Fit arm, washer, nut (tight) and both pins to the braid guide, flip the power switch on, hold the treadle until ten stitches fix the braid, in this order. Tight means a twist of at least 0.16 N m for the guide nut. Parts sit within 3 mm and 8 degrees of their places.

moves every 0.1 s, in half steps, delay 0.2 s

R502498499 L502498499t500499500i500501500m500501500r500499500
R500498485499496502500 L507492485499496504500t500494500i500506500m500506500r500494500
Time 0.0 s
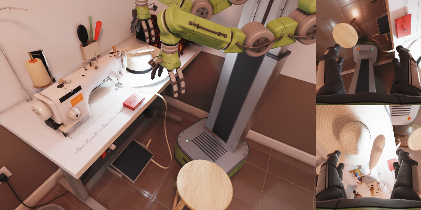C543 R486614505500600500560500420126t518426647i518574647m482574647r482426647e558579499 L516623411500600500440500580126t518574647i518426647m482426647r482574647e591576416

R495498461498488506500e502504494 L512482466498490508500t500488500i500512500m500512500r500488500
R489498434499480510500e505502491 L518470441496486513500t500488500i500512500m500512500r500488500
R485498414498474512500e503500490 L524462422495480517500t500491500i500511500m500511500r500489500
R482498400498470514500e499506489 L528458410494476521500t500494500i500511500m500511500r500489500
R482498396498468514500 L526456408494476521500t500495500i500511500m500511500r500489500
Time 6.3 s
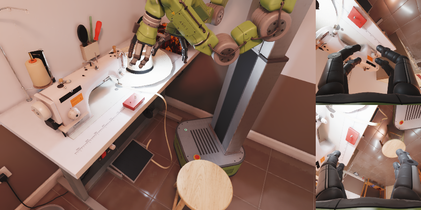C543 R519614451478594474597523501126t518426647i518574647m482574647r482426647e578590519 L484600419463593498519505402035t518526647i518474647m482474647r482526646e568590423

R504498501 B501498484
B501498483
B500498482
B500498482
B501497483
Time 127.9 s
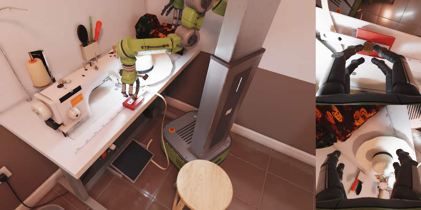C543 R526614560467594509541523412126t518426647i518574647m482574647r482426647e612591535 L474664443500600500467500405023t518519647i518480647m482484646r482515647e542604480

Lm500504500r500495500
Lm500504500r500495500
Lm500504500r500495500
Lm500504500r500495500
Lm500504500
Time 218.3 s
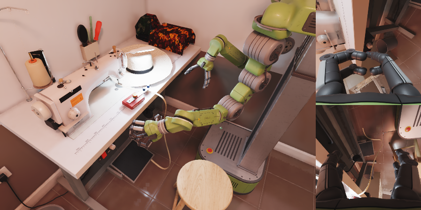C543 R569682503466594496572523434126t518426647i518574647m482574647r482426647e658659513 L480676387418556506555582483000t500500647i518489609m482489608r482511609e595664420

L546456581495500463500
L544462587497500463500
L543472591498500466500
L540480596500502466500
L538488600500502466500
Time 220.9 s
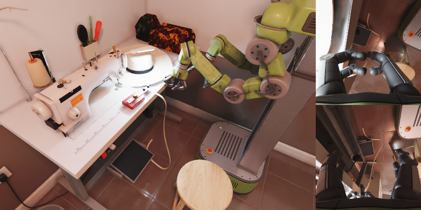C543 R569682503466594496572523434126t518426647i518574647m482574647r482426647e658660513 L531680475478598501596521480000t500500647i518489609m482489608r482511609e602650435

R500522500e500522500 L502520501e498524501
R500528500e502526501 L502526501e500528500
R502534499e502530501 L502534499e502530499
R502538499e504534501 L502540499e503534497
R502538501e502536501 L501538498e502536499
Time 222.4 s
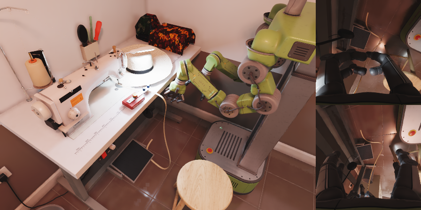C543 R569708503466594496572523434126t518426647i518574647m482574647r482426647e659683513 L531705476478597502595522480000t500500647i518489608m482489608r482511609e603674434

R502532499e500534500 L502532499e499534502
R500534500e500534500 L500532500e500534500
R500532500e500534500 L500532500e500534500
R502534501e500534500 L500534500e500534500
R502532501e500534500 L502532499e500534500
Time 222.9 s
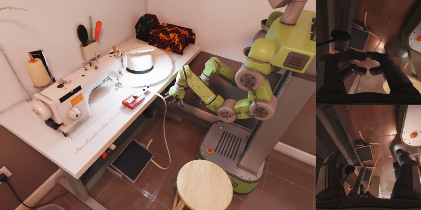C543 R569718503466594496572523434126t518426647i518574647m482574647r482426647e659693513 L531715475478598501596521480000t500500647i518489608m482489608r482511609e602683434

R500532500e500534500 L502530499e500534500
R501532498e500534500 L502534501e500534500
R502532499e500534500 L500534500e500534500
R502532501e500534500 L501532498e500534500
R500534500e500534500 L502532499e500534500
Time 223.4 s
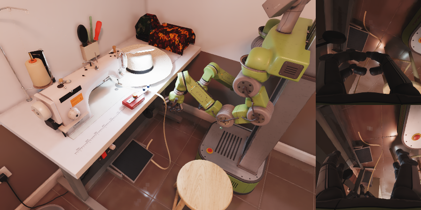C543 R569727503466594496572523434126t518426647i518574647m482574647r482426647e659702513 L531724475478598501596521480000t500500647i518489608m482489608r482511609e602693434

R500534500e500534500 L502534501e500534500
R502532499e500534500 L500532500e500534500
R502530501e500534500 L500530500e500532500
R500530500e500532500 L502530501e500532500
R500530500e500530500 L502530499e500532500
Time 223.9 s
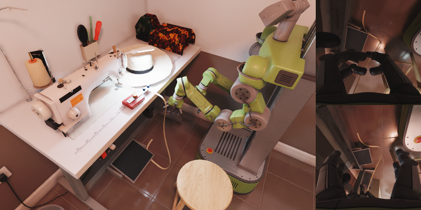C543 R569736503466594496572523434126t518426647i518574647m482574647r482426647e659711513 L531733475478598501596521480000t500500647i518489608m482489608r482511609e602702434

R502530499e500530500 L501530498e500532500
R502532499e500532500 L500530500e500530500
R500530500e500532500 L502530501e500530500
R500530500e500530500 L502530501e500532500
R502530501e500530500 L500528500e500530500
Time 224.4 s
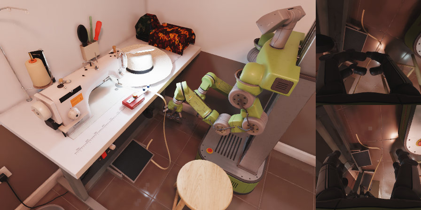C543 R569745503466594496572523434126t518426647i518574647m482574647r482426647e659720513 L531742475478598501596521480000t500500647i518489608m482489608r482511609e602710434

R502528499e500530500 L500528500e500530500
R500530500e500532500 L502532499e501532498
R500532500e500532500 L502530499e500532500
R500532500e500532500 L500532500e500532500
R502530499e500532500 L500530500e500530500
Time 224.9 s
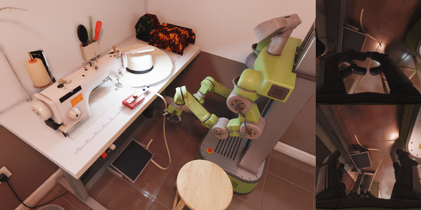C543 R569753503466594496572523434126t518426647i518574647m482574647r482426647e659728513 L531750475478598501596521480000t500500647i518489608m482489608r482511609e602719434

R502530499e500532500 L501530498e500532500
R500532500e500532500 L502530501e500534500
R500532500e500532500 L502532501e500532500
R500530500e500532500 L500530500e500532500
R500528500e500530500 L501528498e498532501
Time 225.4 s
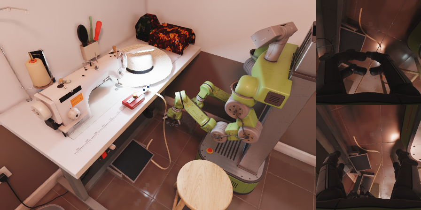C543 R569762503466594496572523434126t518426647i518574647m482574647r482426647e659737513 L531759475478598501596521480000t500500647i518489608m482489608r482511609e602727434

R502528501e500530500 L500528500e500530500
R502530501e500530500 L500530500e500528500
R500528500e500530500 L502528501e500528500
R501528498e500528500 L502526499e500530500
R502528499e500530500 L501528498e500530500
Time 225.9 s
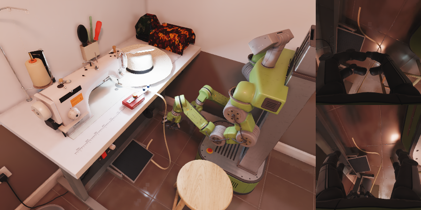C543 R569770503466594496572523434126t518426647i518574647m482574647r482426647e659745513 L531767475478598501596521480000t500500647i518489608m482489608r482511609e602736435

R502530501e500532500 L500530500e500530500
R500530500e500530500 L502530501e500530500
R500528500e500528500 L502528501e500530500
R500526500e500528500 L500526500e498528501
R500520500e496528501 L500520500e498526501
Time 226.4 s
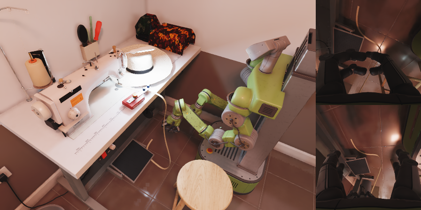C543 R569778503466594496572523434126t518426647i518574647m482574647r482426647e659753513 L531775475478598501596521480000t500500647i518489608m482489608r482511609e602744434

R500514500e496524501 L500514500e498522501
R502508499e498514501 Le498512501
Re500502500
Re500498500 L502500499e500500500
R500500500 Le502500499
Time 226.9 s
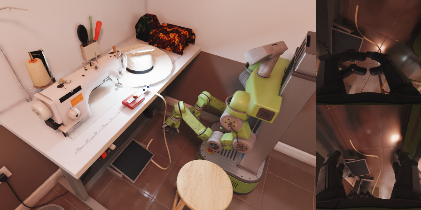C543 R569782503466594496572523434126t518426647i518574647m482574647r482426647e658760513 L531779475478598501596521480000t500500647i518489608m482489608r482511609e602750435

hold
L500500500
L491506501501500502500
L475516505501500509500
L455528511502500515500
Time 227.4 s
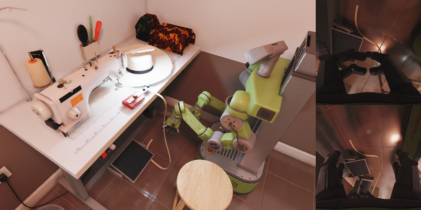C543 R569782503466594496572523434126t518426647i518574647m482574647r482426647e658759513 L531780475478598501595522480000t500500647i518489608m482489608r482511609e602750435

L436540516502500520500
L426548517503500524500
L421552518504500526500
L419552519506500529500
L419552519506500529500
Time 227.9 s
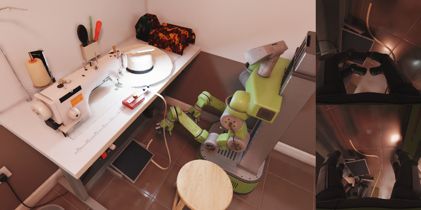C543 R569782503466594496572523434126t518426647i518574647m482574647r482426647e658759513 L515790479464593503591536480000t500500647i518489608m482489608r482511609e598757437

L419554519504500528500
L417554518504500528500
L418554515504500528500
L419554511504500528500
L419556506501500525500
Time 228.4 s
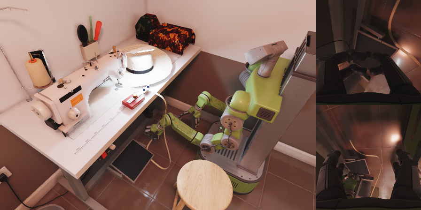C543 R569782503466594496572523434126t518426647i518574647m482574647r482426647e658759513 L492804484443582506580558482000t500500647i518489608m482489608r482511609e593763440

L418558500499498518500
L422558495498498514500
L424556489496498513500
L434550490495498511500
L454544494498498508500
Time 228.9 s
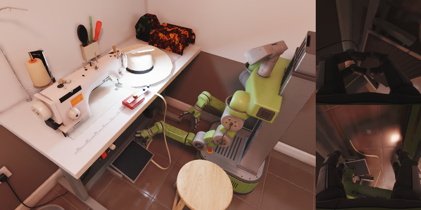C543 R569782503466594496572523434126t518426647i518574647m482574647r482426647e658759513 L470820485429571504569570482000t500500647i518489608m482489608r482511609e582763445

L473540498498500506500
L487540500
L493538502
L495542503
L495536503
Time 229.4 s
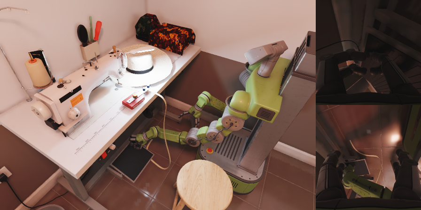C543 R569782503466594496572523434126t518426647i518574647m482574647r482426647e658759513 L460831484425567502565573481000t500495645i518489608m482489608r482511609e571760450

L498526501
Lt501508503r500499500
Lt501509504
L501522496503498503500t501510504
Lt501512505
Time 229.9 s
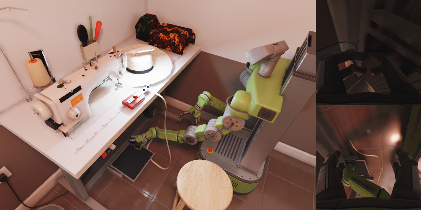C543 R570782503466594496572524434126t518426647i518574647m482574647r482426647e658759513 L459833484427568501567572480000t500492643i518489608m482489608r482512608e566757452

Lt501513505
Lt501514506r500498500
Lt501515506
Lt501516507
Lt501517507r500497500
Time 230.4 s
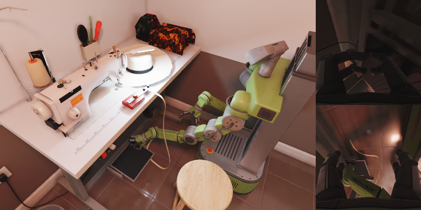C543 R570782503466594496572524434126t518426647i518574647m482574647r482426647e658759513 L459833484427568502567572480000t500494644i518489608m482489608r482512608e566757452

Lt501518507
Lt501518507
Lt501519507
Lt502520507r500498499
Lt502520507
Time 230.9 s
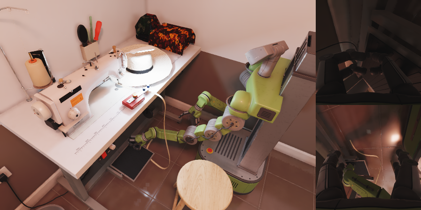C543 R570782503466594496572523434126t518426647i518574647m482574647r482426647e658759513 L459833485427568502566572480000t500496645i518489608m482489608r482511609e566757452

Lt502521507
Lr500499499
Lt502520507
Lt502520507r500500499
Lt502521507
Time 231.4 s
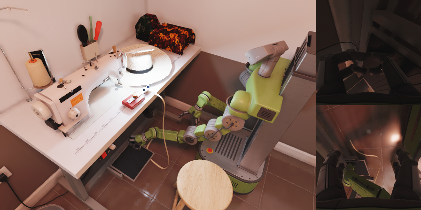C543 R570782503466594496572523434126t518426647i518574647m482574647r482426647e658759513 L458833485426567502565573480000t500499646i518489608m482489608r482510608e566758452

Lr500501499
Lr500501500
hold
Lt502521507
Lr500501501
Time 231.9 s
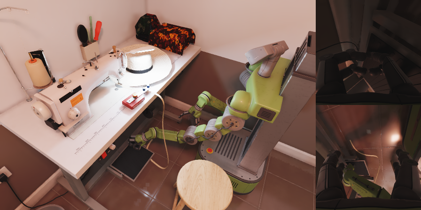C543 R570782503466594496572523434126t518426647i518574647m482574647r482426647e658759513 L458833485426567502565573481000t500499646i518489608m482489608r482510607e566758452

Lt503522507
Lr500502501
hold
Lt503521507
hold
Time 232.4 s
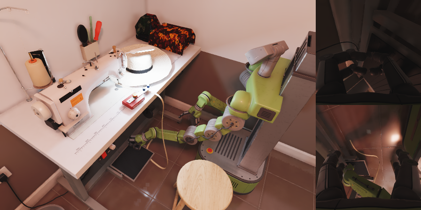C543 R570782503466594496572523434126t518426647i518574647m482574647r482426647e658759513 L458833485425567503565574481000t500500646i518489608m482489608r482511608e566758452

Lt503521508
hold
hold
hold
hold
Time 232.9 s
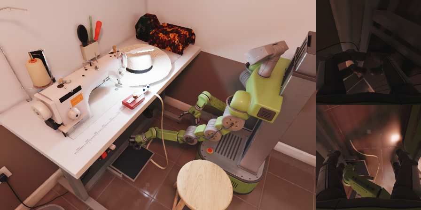C543 R570782503466594496572523434126t518426647i518574647m482574647r482426647e658759513 L458833485425566502565574481000t500500647i518489608m482489608r482511608e566758452

hold
hold
Lr500500501
Lt504522507
hold
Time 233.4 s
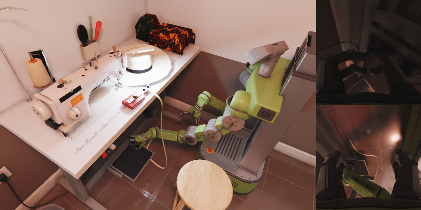C543 R570782503466594496572523434126t518426647i518574647m482574647r482426647e658759513 L458833485425566502565574481000t500500647i518489608m482489608r482511608e566758452

hold
Lr500500499
hold
Lt503523508
hold
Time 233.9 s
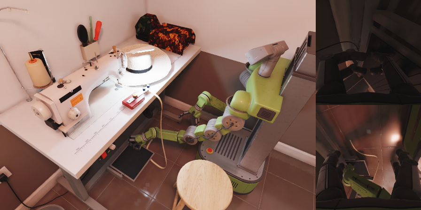C543 R570782503466594496572523434126t518426647i518574647m482574647r482426647e658759513 L458833485425566502565574481000t500500646i518489608m482489608r482511609e566758452

hold
hold
L510518495
L512496493
L517472493
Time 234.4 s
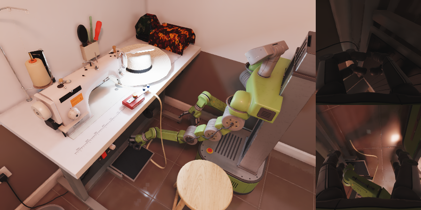C543 R570782503466594496572523434126t518426647i518574647m482574647r482426647e658759513 L458833485425566502565574481000t500500647i518489608m482489608r482511608e566758452

L529452494501500496500
L546444500502500494500
L565440505505502491500t502513503
L581436510505502489500t498488496
L587442508506502487500t497482494
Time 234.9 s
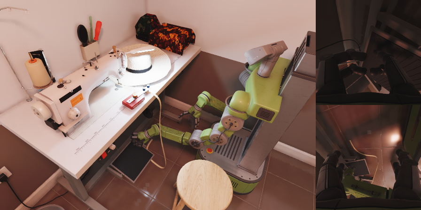C543 R569782503466594496572523434126t518426647i518574647m482574647r482426647e658759513 L466821484427568503567572482016t503521654i518489608m482489608r482511608e576762447

L589442504505502485500t497482494
L589442496502502480500t499489495
L589442490497500474500
L586442485496500472500t500497499
L585442482496500472500
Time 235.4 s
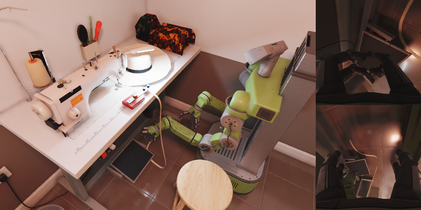C543 R569782503466594496572523434126t518426647i518574647m482574647r482426647e658759513 L489806485438578507576562483000t501502647i518489608m482489608r482511608e592764440

L586442480496500472500e515486492
L587442481496500472500
L587444481494500471500
L584444480494500471500
L577448482496500474500
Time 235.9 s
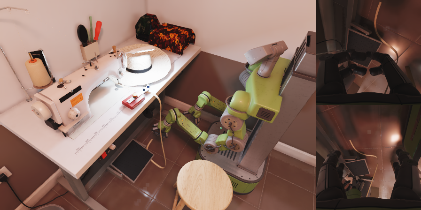C543 R569782503466594496572523434126t518426647i518574647m482574647r482426647e658759513 L513791480459591504589541481000t500500647i518489608m482489608r482511608e599760437

L565456485497500476500
L548468487497500482500
L530480492497500489500
L516490496
hold
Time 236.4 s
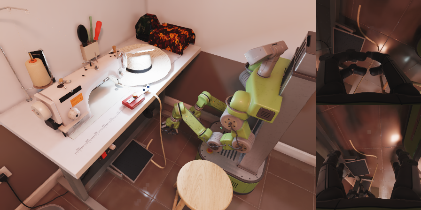C543 R569782503466594496572523434126t518426647i518574647m482574647r482426647e658759513 L530780475476597501595523480000t500500647i518489608m482489608r482511608e602752435

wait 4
L500500500
hold
hold
L501500498
Lt501506502i500499506m500499506r500501506
Lt505526506i500487525m500487525r500513525
Lt510549506i500462538m500461538r500539538
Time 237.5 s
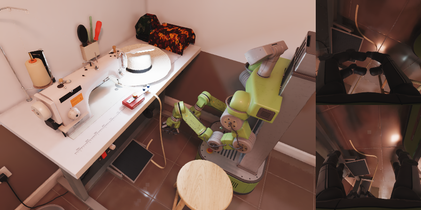C543 R569782503466594496572523434126t518426647i518574647m482574647r482426647e658759513 L531780475478598501596522480000t500500647i518489608m482489608r482511608e602750435

Lt514560499i500444531m500444531r500556531
Lt512548494i500450515m500450514r500550514
Lt508529493r500530501
Lt504513496i500488499m500488499
hold
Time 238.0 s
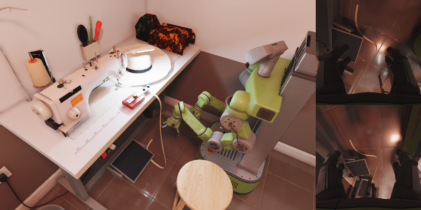C543 R569782503466594496572523434126t518426647i518574647m482574647r482426647e658759513 L531780475478598501596522480107t514561651i518438648m482438648r482562648e602750435

Lt501501499m500499500r500501500
hold
hold
hold
hold
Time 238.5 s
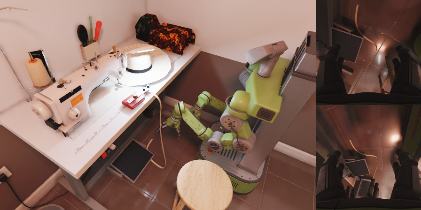C543 R569782503466594496572523434126t518426647i518574647m482574647r482426647e658759513 L531780475478598501596522480126t518574647i518426647m482426647r482574646e602750435

hold
hold
hold
hold
hold
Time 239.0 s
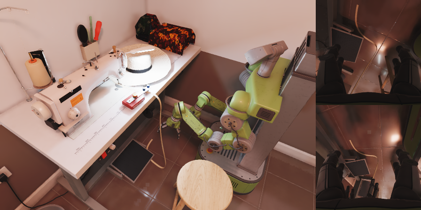C543 R569782503466594496572523434126t518426647i518574647m482574647r482426647e658759513 L531780475478598501596522480126t518574646i518426647m482426647r482574646e602750435

done
